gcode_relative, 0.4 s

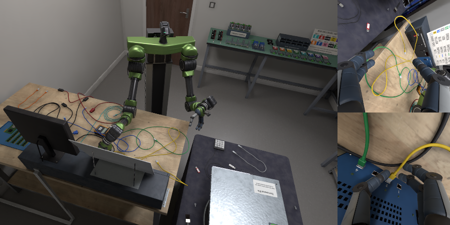R 714 -505 892, 22 -11 -97, -22 96 -16, 22, tips 0 -17 145, 12 28 146, -12 17 146. L 645 136 1054, 61 -47 -63, 11 -74 66, 84, tips 0 51 145, 12 -50 147, -12 -50 147. Base. Camera 1496 -327 2107, -68 21 -70, 21 97 8

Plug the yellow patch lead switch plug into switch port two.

T1 G91 G1 X2.4 Y-1.0 Z-1.9 A0.3 B-2.6 C-5.0 S22.5
T1 M100 (thumb) 0.0 1.3 0.8
T2 G91 G1 X0.0 Y0.0 Z0.0 A0.0 B0.0 C0.0 S84.2
